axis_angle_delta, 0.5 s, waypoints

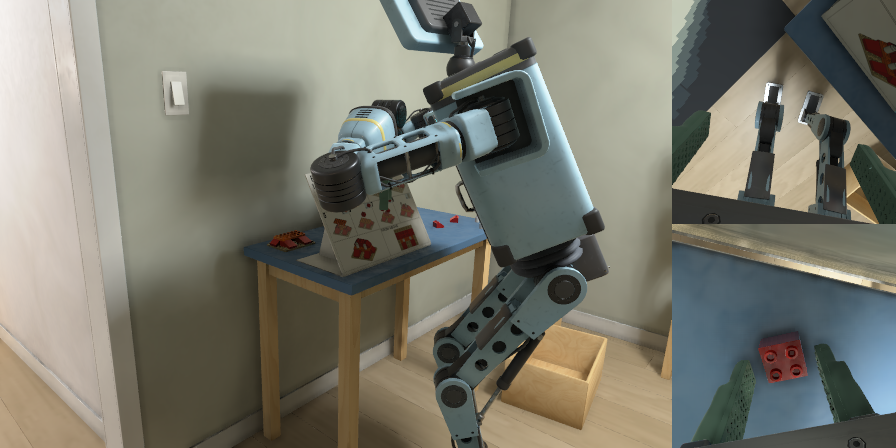R 450 -468 32, 1 0 -100, -14 -99 0, 48. L 279 107 228, 0 0 -100, 0 -100 0, 110. Base. Camera 193 1333 492, 17 -95 -26, -99 -17 1

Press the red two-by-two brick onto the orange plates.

right position: 0.0 0.0 -1.2
left position: 0.0 0.0 0.0
base: 0.0 0.0 0.0
